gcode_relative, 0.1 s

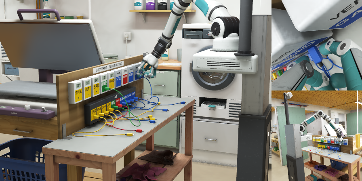R 626 -304 177, 51 26 -82, -86 10 -51, 39, tips 0 28 100, 19 -6 146, 16 22 108, -16 22 108, -20 -6 146. Base. Camera -346 2102 562, 38 -91 -18, -92 -38 0

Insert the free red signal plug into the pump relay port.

G91 G1 X-7.5 Y0.9 Z3.9 A-0.4 B-0.1 C3.6 S38.6
